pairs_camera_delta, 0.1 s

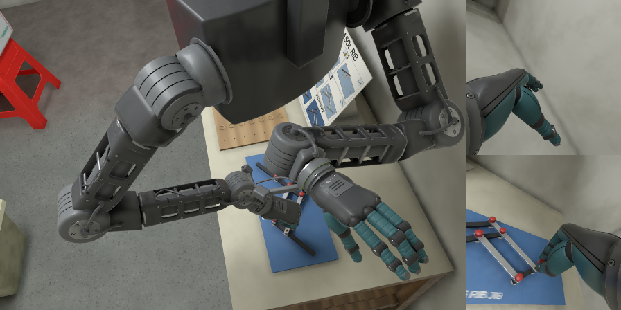R 150 187 1041, 14 57 81, 98 4 -19, 1, tips 15 35 125, 16 59 126, 7 43 68, -10 41 61. L 207 152 531, 53 85 1, -21 12 97, 96, tips 15 12 123, 21 -106 124, 4 -106 125, -13 -107 122. Base. Camera 1048, -11 -56 -82

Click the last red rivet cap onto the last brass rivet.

R: position x=+3 y=+9 z=+6 rotation rx=+0.1 ry=+0.3 rz=+0.4 grip=-1 thumb thumb_x=+1 thumb_y=+6 thumb_z=-2 index index_x=+1 index_y=-7 index_z=-2 middle middle_x=+0 middle_y=+0 middle_z=+1 ring ring_x=+0 ring_y=+0 ring_z=+0 | L: position x=+0 y=+0 z=+0
